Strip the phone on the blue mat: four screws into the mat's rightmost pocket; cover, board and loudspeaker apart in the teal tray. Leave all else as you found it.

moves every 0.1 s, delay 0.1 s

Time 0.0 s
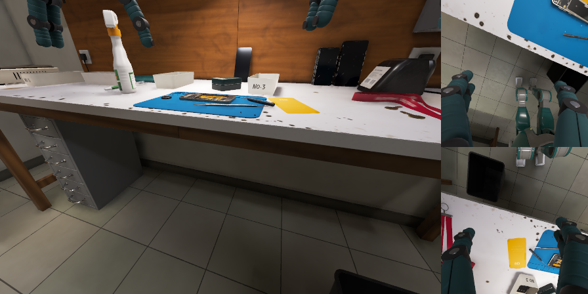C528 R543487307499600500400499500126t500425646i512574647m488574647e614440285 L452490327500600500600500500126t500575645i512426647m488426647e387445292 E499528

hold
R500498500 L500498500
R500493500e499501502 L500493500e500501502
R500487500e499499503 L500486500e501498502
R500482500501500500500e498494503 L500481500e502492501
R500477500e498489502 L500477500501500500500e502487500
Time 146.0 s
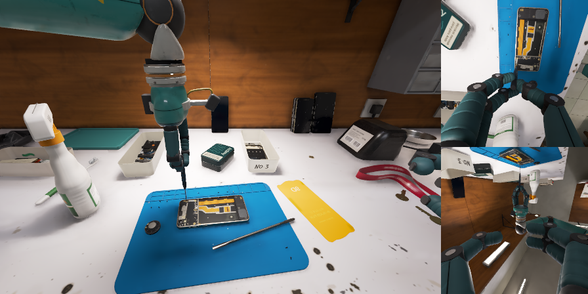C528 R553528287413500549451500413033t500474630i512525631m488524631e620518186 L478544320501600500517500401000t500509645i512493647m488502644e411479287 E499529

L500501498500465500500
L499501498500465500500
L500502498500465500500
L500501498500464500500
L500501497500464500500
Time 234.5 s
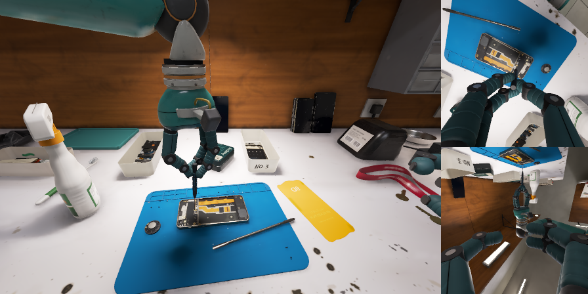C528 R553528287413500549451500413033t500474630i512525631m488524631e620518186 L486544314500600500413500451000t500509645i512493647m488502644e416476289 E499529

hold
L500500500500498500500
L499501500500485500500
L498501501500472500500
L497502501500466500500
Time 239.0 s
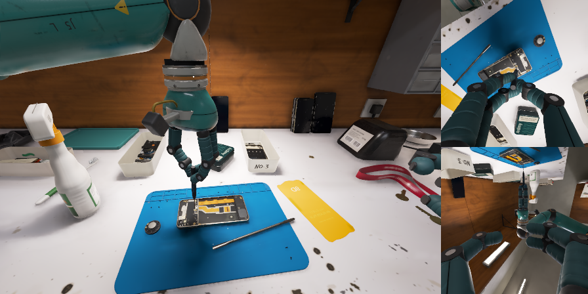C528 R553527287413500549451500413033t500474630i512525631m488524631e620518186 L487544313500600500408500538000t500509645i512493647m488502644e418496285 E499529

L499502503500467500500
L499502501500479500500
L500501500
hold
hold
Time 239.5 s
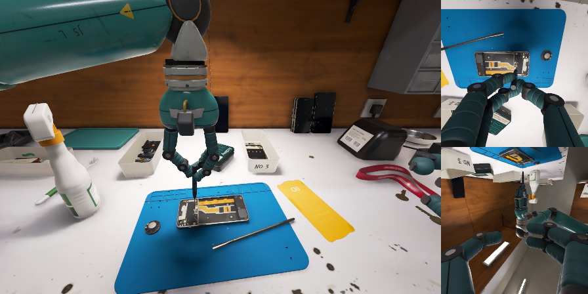C528 R553528287413500549451500413033t500474630i512525631m488524631e620518186 L487544314500600499400500494000t500509645i512493647m488502644e419498284 E499529

hold
L500497500
L500493500500505500500
L501493499500524500500
L502497497500544500500
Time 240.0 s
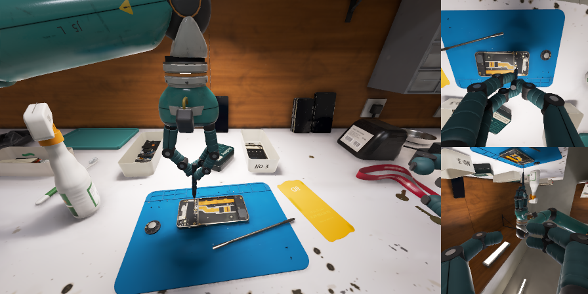C528 R553528287413500549451500413033t500474630i512525631m488524631e620518186 L487543314500600499400500496000t500509645i512493647m488503644e419498284 E499529

L501500496500553500500
L500500496500555500500
L499500497499556500500
L499500497499556500500
L498500496500555500500
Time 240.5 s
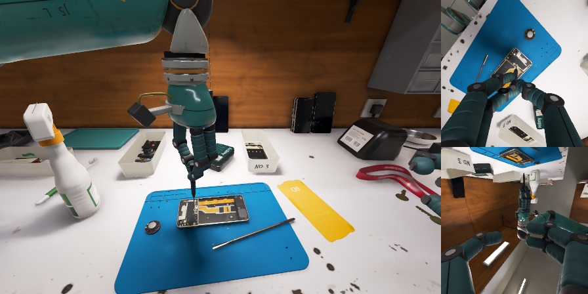C528 R553527287413500549451500413033t500474630i512525631m488524631e620518186 L487542312499600500438499578000t500509645i512493647m488503644e417492286 E499529

L497500496500555499500
L497500498499556500500
L496500499499556500500
L497500501499555500500
L496500500500555500500
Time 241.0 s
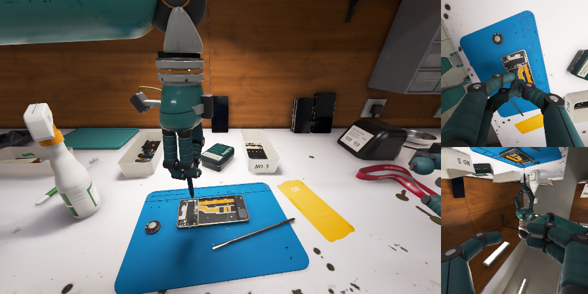C528 R553528287413500549451500413033t500474630i512525631m488524631e620518186 L486542311500600500536500593000t500509645i512493647m488503644e414487286 E499529

L496500501500556500500
L496500501500556500500
L497500503499555500500
L498500503499555500500
L498500504500556500500
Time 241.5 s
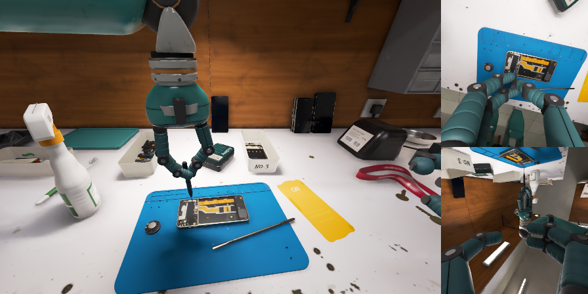C528 R553528287413500549451500413033t500474630i512525631m488524631e620518186 L484542311500600500599500516000t500509645i512493647m488503644e412482287 E499529

L499499504500556500500
L500500504499556500500
L501500503500555500500
L502500503500555500500
L502500503500556500500
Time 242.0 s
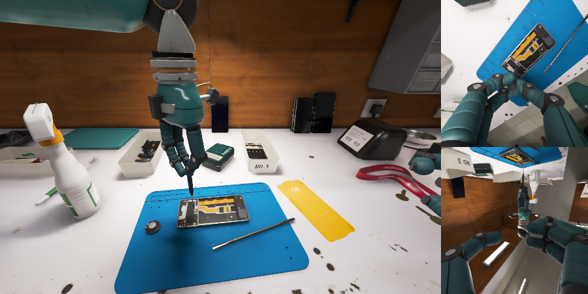C528 R553528287413500549451500413033t500474630i512525631m488524631e620518186 L484542313500600500564500423000t500509645i512493647m488503644e413478288 E499529

L503500504499556500500
L503500502500556500500
L503500501500556500500
L503500501500555500500
L504499500500555500500
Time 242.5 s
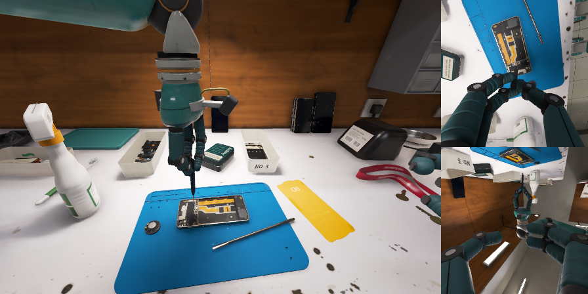C528 R553528287413500549451500413033t500474630i512525631m488524631e620518186 L485542314500600500466500406000t500509645i512493647m488503644e414476289 E499529

L503500499500552500500
L502501499500533500500
hold
hold
L500500500500500500500
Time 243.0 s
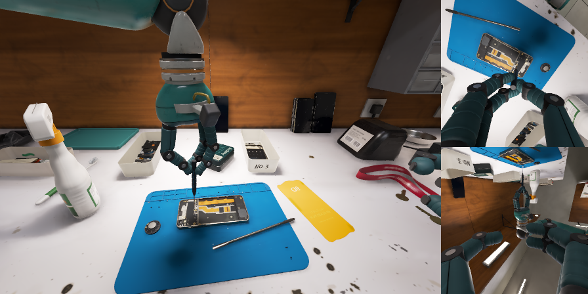C528 R553528287413500549451500413033t500474630i512525631m488524631e620518186 L486543314500600501413500451000t500509645i512493647m488503644e416475289 E499529

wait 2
L500502500
L500503500
L500504500
L500503500
L500503500
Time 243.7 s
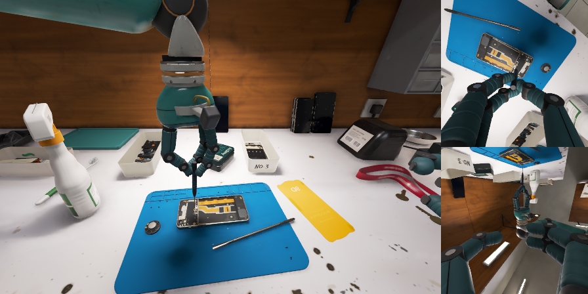C528 R553528287413500549451500413033t500474630i512525631m488524631e620518186 L486544314500600501413500451000t500509645i512493647m488503644e416475289 E499529

L500502500
L500502500
L500500500
hold
hold
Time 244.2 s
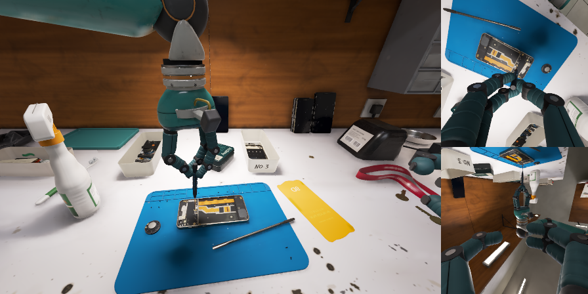C528 R553528287413500549451500413033t500474630i512525631m488524631e620518186 L486544314500600501413500451000t500509645i512493647m488503644e416476289 E499529

hold
hold
hold
hold
hold
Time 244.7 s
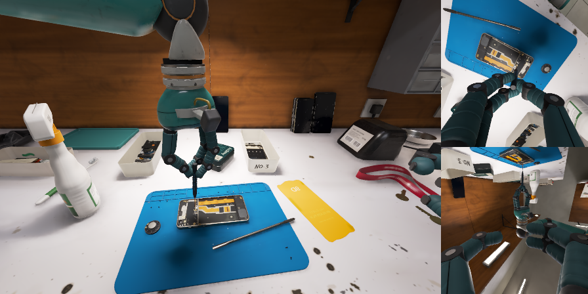C528 R553528287413500549451500413033t500474630i512525631m488524631e620518186 L486544314500600501413500451000t500509645i512493647m488503644e416476289 E499529

hold
hold
hold
hold
hold
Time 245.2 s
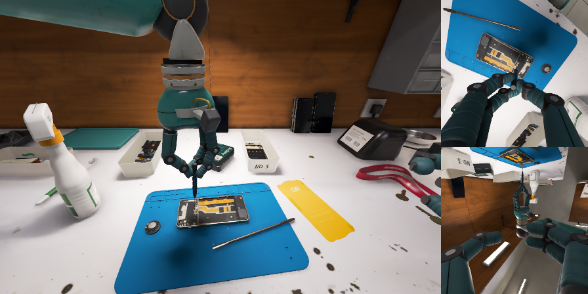C528 R553528287413500549451500413033t500474630i512525631m488524631e620518186 L486544314500600501413500451000t500509645i512493647m488503644e416475289 E499529

L499500500
L499499500
hold
hold
L500501500
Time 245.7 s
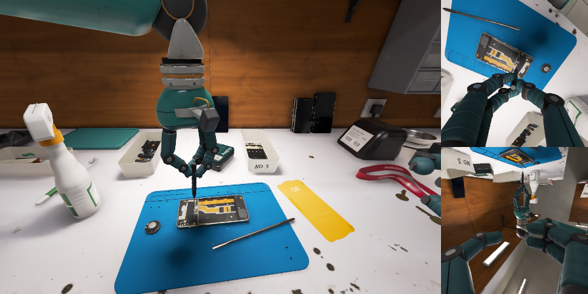C528 R553528287413500549451500413033t500474630i512525631m488524631e620518186 L486544314500600501413500451000t500509645i512493647m488503644e416475289 E499529

L500502500
L500503500
hold
L500502500
L500500500
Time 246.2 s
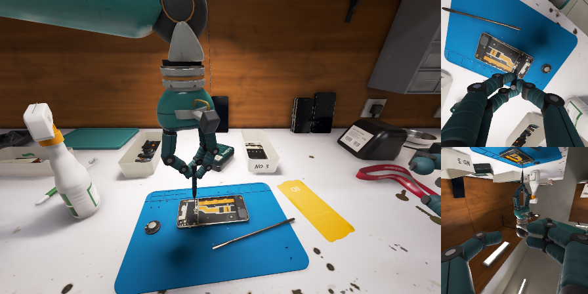C528 R553528287413500549451500413033t500474630i512525631m488524631e620518186 L486545314500600501413500451000t500509645i512493647m488503644e416476289 E499529

hold
hold
hold
hold
hold
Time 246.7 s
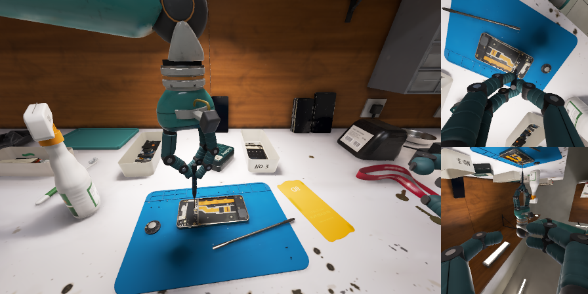C528 R553528287413500549451500413033t500474630i512525631m488524631e620518186 L486545314500600501413500451000t500509645i512493647m488503644e416476289 E499529

hold
hold
hold
hold
hold
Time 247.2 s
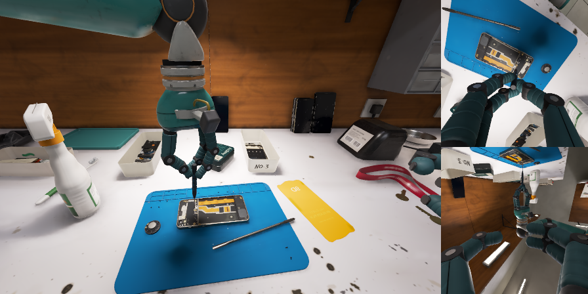C528 R553528287413500549451500413033t500474630i512525631m488524631e620518186 L486545314500600501413500451000t500509645i512493647m488503643e416476289 E499529

hold
L500496500
L500493499
L500494500
hold
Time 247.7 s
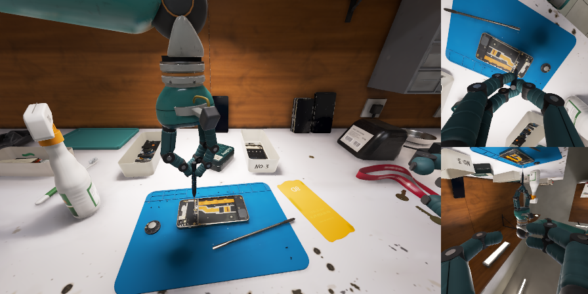C528 R553528287413500549451500413033t500474630i512525631m488524631e620518186 L486543314500600501413500451000t500509645i512493647m488503643e415475289 E499529

hold
hold
hold
hold
hold
